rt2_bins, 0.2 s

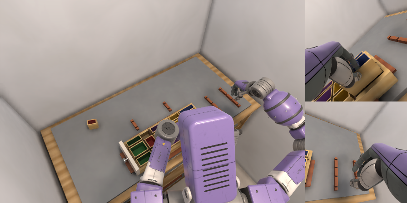R 571 -299 263, 0 0 -100, 100 0 0, 16, tips 14 34 124, 21 67 125, 4 62 125, -10 40 66. L 504 -151 122, 28 18 -94, -91 -27 -33, 0, tips 17 -45 121, 22 -59 125, 4 -56 123, -10 -40 66. Base. Camera -24 179 1104, 58 -5 -81, -8 -100 0

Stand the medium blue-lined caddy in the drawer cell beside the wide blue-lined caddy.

0 128 128 128 128 128 128 213 128 128 128 128 128 128 128 128 128 128 128 128 128 128 124 128 128 128 255 128 128 128 128 128 128 128 128 128 128 128 128 128 128 128
